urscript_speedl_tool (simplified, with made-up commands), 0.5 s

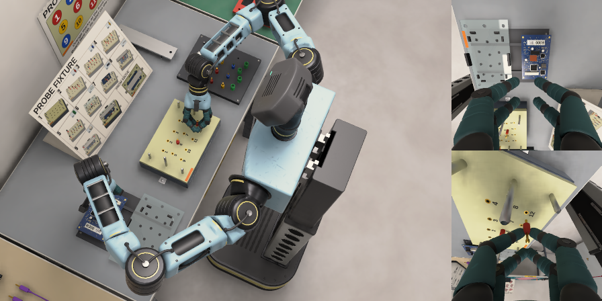R -35 1569 691, -4 87 -50, 100 -1 -9, 4, tips 19 -10 129, 19 11 130, -19 5 130, -19 -5 130. L -298 1493 431, 0 100 0, -90 0 43, 22, tips 19 19 131, 19 -19 131, -19 -19 131, -19 19 131. Base. Camera 1672, 4 93 36, 100 -4 0

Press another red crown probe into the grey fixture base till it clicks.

right: speedl(in_tool([0.006, 0.000, 0.008, 0.00, 0.00, 0.00]), a=5)
right: rq_move(255)
right: set_thumb([0.000, 0.000, 0.000])
right: set_index([0.000, 0.000, 0.000])
right: set_middle([0.000, 0.000, 0.000])
right: set_ring([0.000, 0.000, 0.000])
left: speedl(in_tool([-0.001, 0.000, 0.000, 0.00, 0.00, 0.00]), a=5)
left: rq_move(205)
left: set_thumb([0.000, 0.000, 0.000])
left: set_index([0.000, 0.000, 0.000])
left: set_middle([0.000, 0.000, 0.000])
left: set_ring([0.000, 0.000, 0.000])
set_base([0.000, 0.000, 0.000])
